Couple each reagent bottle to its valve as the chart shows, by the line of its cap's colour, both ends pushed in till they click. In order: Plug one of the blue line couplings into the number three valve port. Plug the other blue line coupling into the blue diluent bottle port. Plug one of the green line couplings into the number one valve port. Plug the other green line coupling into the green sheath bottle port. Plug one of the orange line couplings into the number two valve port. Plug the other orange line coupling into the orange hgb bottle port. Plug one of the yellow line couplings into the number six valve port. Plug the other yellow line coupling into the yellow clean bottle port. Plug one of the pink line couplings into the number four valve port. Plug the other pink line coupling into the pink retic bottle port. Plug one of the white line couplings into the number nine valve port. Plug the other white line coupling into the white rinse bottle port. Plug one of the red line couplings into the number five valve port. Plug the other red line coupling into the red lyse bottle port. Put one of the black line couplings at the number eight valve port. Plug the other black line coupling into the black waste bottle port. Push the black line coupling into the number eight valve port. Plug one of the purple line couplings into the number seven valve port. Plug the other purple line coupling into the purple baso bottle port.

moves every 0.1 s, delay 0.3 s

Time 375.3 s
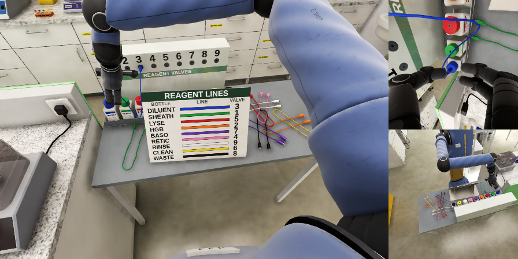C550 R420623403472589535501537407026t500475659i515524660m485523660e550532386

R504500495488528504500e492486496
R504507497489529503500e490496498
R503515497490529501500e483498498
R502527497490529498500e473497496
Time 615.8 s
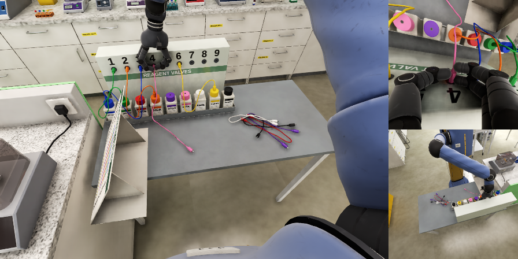C550 R455619441480598496406480472004t500485659i515510660m485512661e557502379

Re498502500
hold
hold
hold
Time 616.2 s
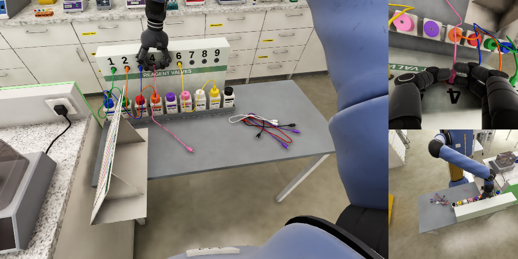C550 R456619440480598496406480472004t500485659i515510660m485512661e558501378

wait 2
Rt500513492i500491494m500489493
Rt500502497i500502498m500500497
Rt500494500i500510500m500508499
Rt500493500i500511500m500509499
Rt500492501i500510501m500509500
R499499499i500504500m500504500
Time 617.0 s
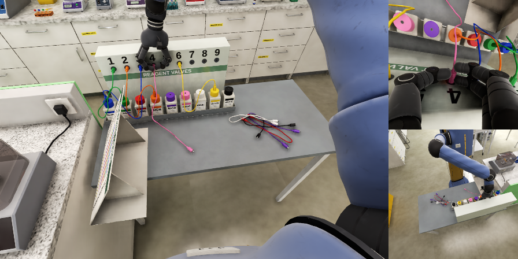C550 R456619440480598496406480472006t500484659i515511660m485513661e558501377

Rt500496500i500501500m500501500
Rm500499500
Rt500499500
hold
